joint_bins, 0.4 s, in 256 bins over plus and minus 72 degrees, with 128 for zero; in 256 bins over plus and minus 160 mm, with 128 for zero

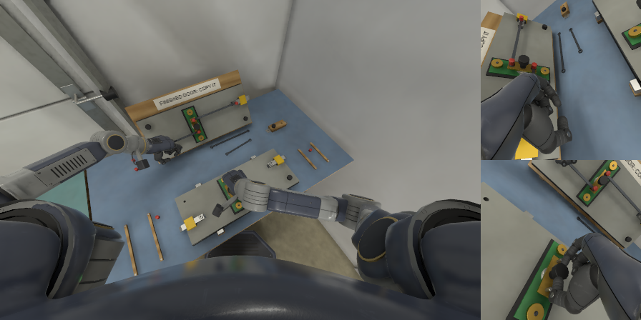R joints 40 33 -113 114 1 -75 52, 317 35 75, 0 0 -100, 85 53 0, 11, tips 18 29 107, 17 64 108, 6 45 63, -10 42 56, -22 41 52. L joints 79 79 -113 98 96 -36 -34, 441 281 109, 0 0 -100, -71 71 0, 8, tips 17 -31 106, 18 -64 108, 6 -43 74, -10 -40 66, -22 -39 59. Torso joints 697. Base. Head 0 60. Camera 100 1 691, 50 0 -87, 0 -100 0

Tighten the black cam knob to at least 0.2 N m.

118 114 137 124 109 110 145 0 128 128 128 128 128 128 128 128 128 128 128 128 128 128 128 128 128 128 128 128 128 128 20 128 128 128 128 128 128 128 128 128 128 128 128 128 128 128 128 128 128 128 128 128
